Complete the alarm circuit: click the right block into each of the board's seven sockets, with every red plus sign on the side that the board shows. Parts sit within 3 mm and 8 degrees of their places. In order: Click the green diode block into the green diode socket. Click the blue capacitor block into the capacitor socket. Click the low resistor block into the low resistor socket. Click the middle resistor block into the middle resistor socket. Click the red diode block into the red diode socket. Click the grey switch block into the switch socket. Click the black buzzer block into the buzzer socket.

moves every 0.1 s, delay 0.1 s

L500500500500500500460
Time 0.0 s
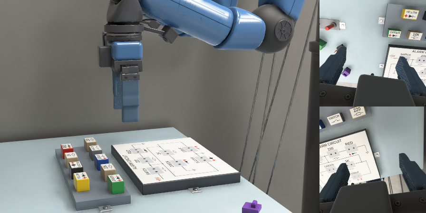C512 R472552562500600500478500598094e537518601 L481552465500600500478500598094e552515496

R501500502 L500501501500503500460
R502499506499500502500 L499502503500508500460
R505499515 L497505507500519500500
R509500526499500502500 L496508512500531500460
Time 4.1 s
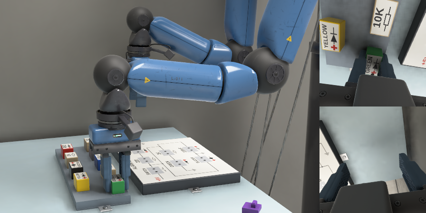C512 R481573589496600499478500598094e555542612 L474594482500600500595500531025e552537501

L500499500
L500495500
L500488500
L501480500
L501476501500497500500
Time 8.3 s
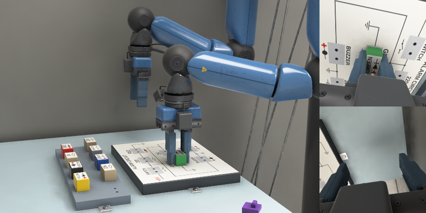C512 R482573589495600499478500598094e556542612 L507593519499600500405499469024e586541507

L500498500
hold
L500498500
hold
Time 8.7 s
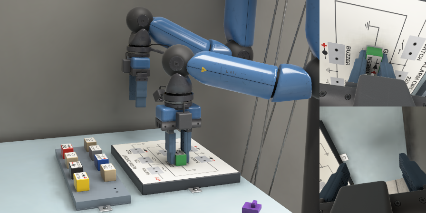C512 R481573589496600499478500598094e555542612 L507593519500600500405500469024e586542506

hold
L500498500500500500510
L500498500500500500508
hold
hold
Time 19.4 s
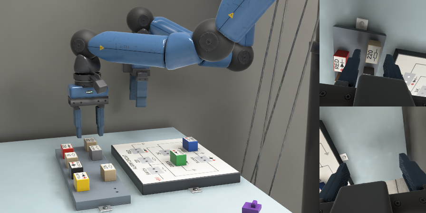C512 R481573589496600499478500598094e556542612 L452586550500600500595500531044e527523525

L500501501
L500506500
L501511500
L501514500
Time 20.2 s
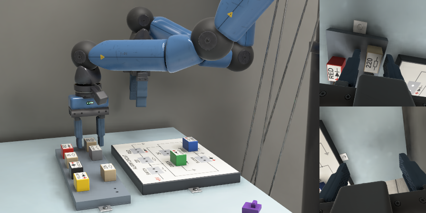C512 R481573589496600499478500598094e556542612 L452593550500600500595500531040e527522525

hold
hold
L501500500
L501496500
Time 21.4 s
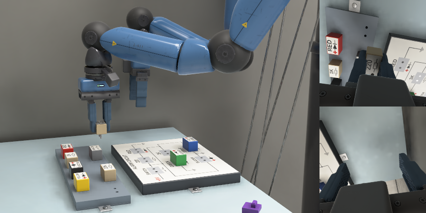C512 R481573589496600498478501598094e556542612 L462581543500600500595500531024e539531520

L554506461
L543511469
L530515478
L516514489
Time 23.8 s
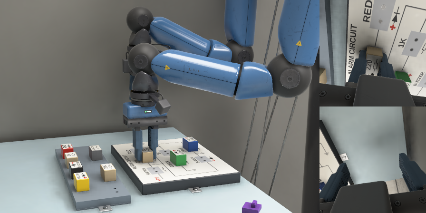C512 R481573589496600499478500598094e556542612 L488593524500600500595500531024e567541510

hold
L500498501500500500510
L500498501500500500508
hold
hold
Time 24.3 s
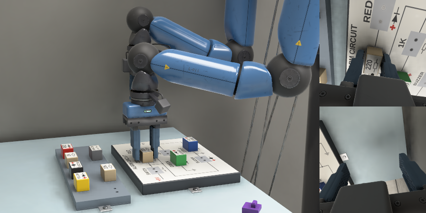C512 R481573589496600499478500598094e556542612 L488592524500600500595500531034e567541510

L500498500500500500510
L500493499
L499487499
L497483500
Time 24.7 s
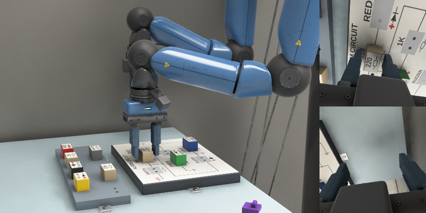C512 R481573589496600499478500598094e556542612 L488591524500600500595500531040e566541510

L490485499
L478491498
L465496497
L454499495
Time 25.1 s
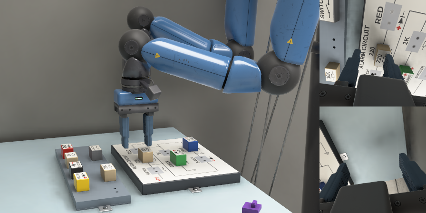C512 R481573589495600499478500598094e556542612 L481585524500600500595500531044e561539511

L449500494
L447499495
L450500495
L455502495
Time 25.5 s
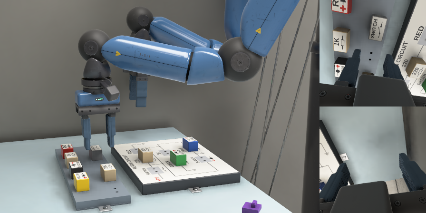C512 R481573589496600499478500598094e556542612 L459584521501600500595499531044e540532512

L465503496
L478503498
L490502499
hold
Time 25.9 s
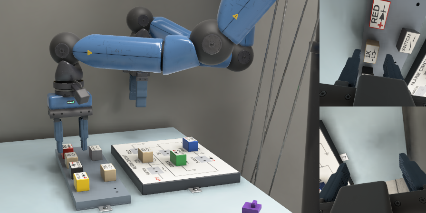C512 R481573589496600499478500598094e556542612 L445586520501600500595499531044e525523513

L500500500
L500500500
hold
L500503500
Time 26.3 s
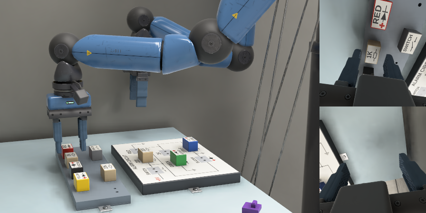C512 R481573589496600499478500598094e556542612 L445586520500600500595500531044e525523513

L500509500
L501513500
L500515500
L500514500500500500486
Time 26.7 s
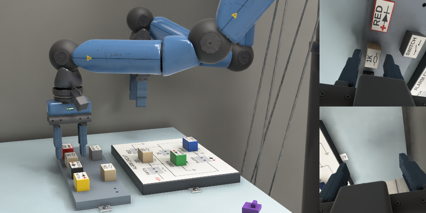C512 R481573589496600499478500598094e556542612 L445590519500600500595500531044e524522513

L500510500
L501506500500500500460
L501502500500500500460
L500500500500500500462
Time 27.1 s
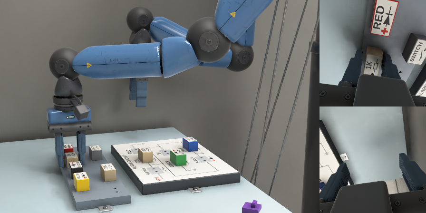C512 R481573589496600499478500598094e556542612 L445594519500600500595500531030e523522513

L500500500
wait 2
L500497500
L501491500
L501484500
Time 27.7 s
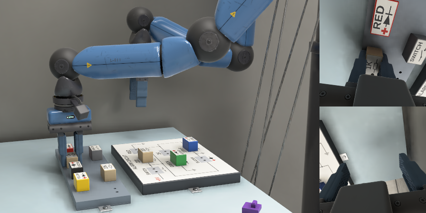C512 R481573589496600499478500598094e556542612 L445594519500600500595500531024e523522513

L501478501
L508475503
L520477507
L536483512
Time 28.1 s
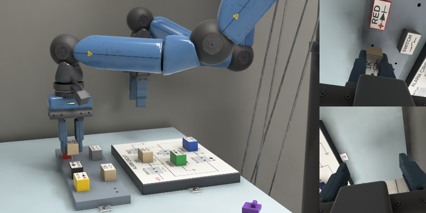C512 R481573589496600499478500598094e556542612 L446586520500600500595500531024e526524513

L552491517
L563498520
L567500521
L567502521
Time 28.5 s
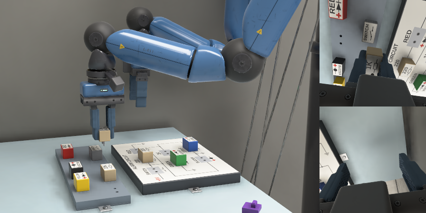C512 R481573589496600499478500598094e556542612 L467580527499600500595501531024e545534514

L565505521
L556509518
L542514513
L526515508
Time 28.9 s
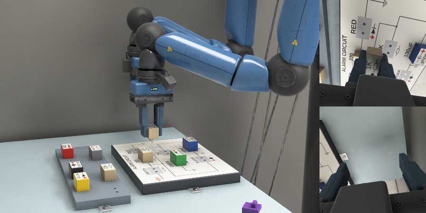C512 R481573589496600499478500598094e556542612 L494582536499600500595501531024e568541511

L511512504
L503508502
hold
hold
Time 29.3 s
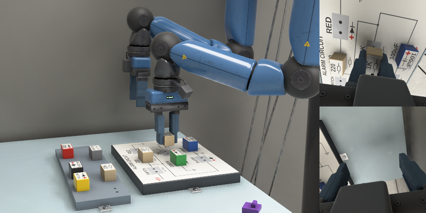C512 R481573589496600499478500598094e556542612 L501587538500600500595500531024e575541510

hold
L500502500
L500505500
L500507500
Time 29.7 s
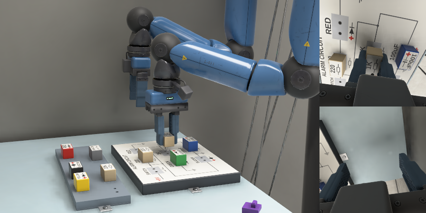C512 R481573589496600499478500598094e556542612 L501588538500600500595500531024e575541510

L500508500
L499510500
L500513500
L500515500
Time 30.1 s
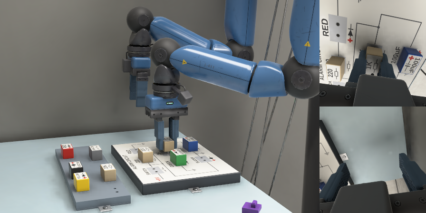C512 R481573589496600499478500598094e556542612 L501591538500600500595500531024e575541510

L500518500
L500515500500500500500
hold
L500510500
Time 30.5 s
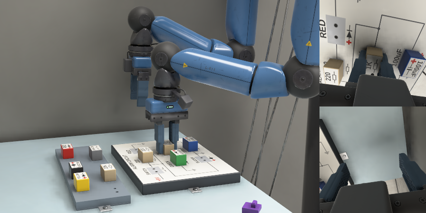C512 R482573589495600499478500598094e556541612 L501593538500600500595500531024e575541510

L500506500
L500502500
L500499500
L500498500
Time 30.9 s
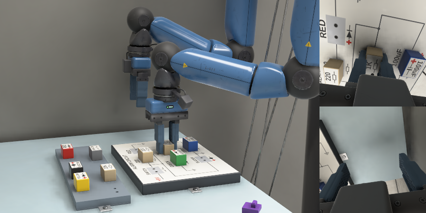C512 R481573589496600499478500598094e556542612 L501593538500600500595500531024e575542509

hold
hold
L500498500500500500510
L500498500500500500508
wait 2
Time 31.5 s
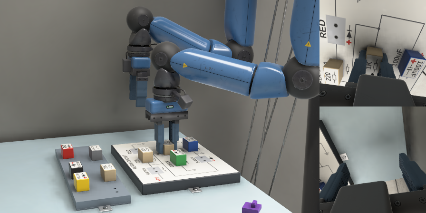C512 R481573589496600499478500598094e556542612 L501593538500600500595500531024e575541509

hold
hold
L500498500500500500512
L500493500
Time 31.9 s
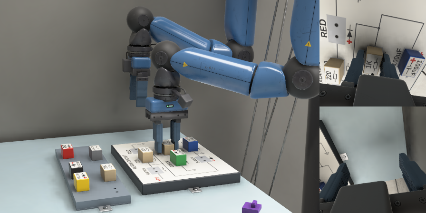C512 R481573589496600499478500598094e556542612 L501592538500600500595500531032e575541509

L499487500
L497483500
L488484500
L475490500
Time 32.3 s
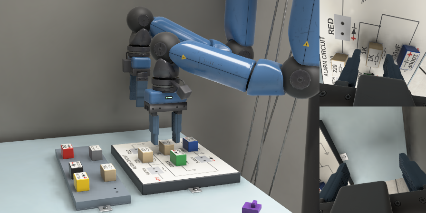C512 R481573589496600499478500598094e556542612 L500586538499600500595500531044e574541510

L461496499
L449498499
L443499499
L441499499
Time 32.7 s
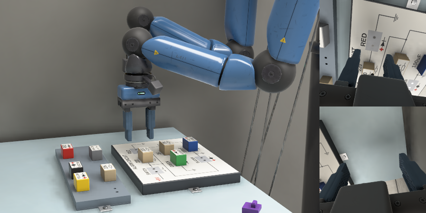C512 R481573589496600499478500598094e556542612 L481584538500600500595500531044e559539514

L441499499
L440499499
L443500499
L449502499
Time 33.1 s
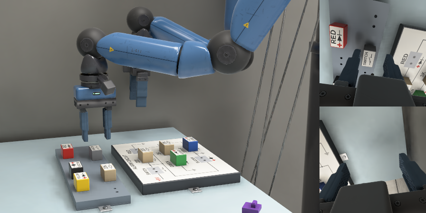C512 R481573589495600499478500598094e556542612 L455584537500600500595500531044e535529518

L461504499
L475503500
L488502500
L497501500
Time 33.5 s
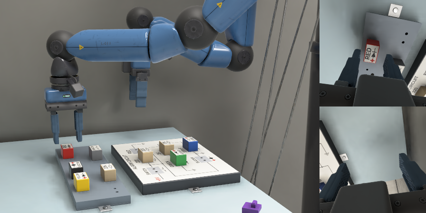C512 R481573589496600499478500598094e556542612 L440586537500600500595500531044e518516521

hold
hold
hold
L500506500
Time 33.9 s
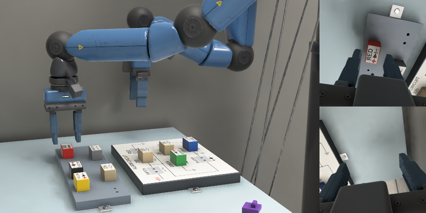C512 R481573589496600499478500598094e556542612 L439586537500600500595500531044e517515521

L501512500
L501515500
L501515500500500500486
L500512500
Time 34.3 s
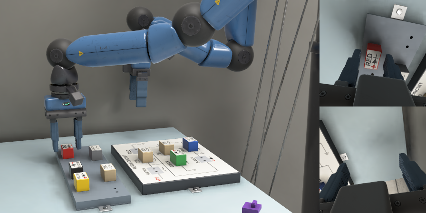C512 R481573589496600499478500598094e556542612 L440591537500600500595500531044e516514521

L500508500500500500460
L500504500500500500460
L500501500500500500460
L500499500500500500470
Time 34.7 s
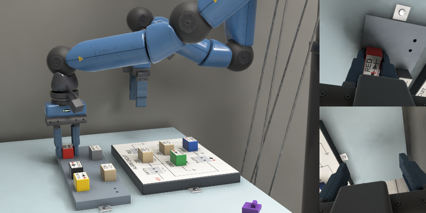C512 R481573589496600499478500598094e556542612 L440595537500600500595500531025e515512521

hold
hold
hold
L500494500
L500488501
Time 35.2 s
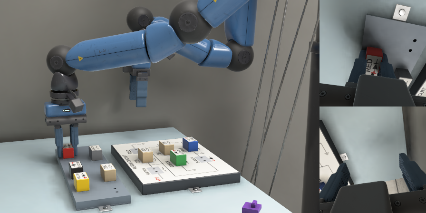C512 R481573589496600499478500598094e556542612 L440594537500600500595500531024e514512521

L501481501
L504475500
L515476501
L529480503
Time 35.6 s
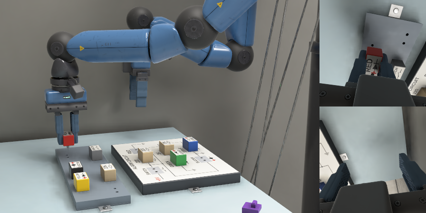C512 R481573589496600499478500598094e556542612 L441585537500600500595500531024e518516521

L545488506
L557495507
L564501507
L564506507
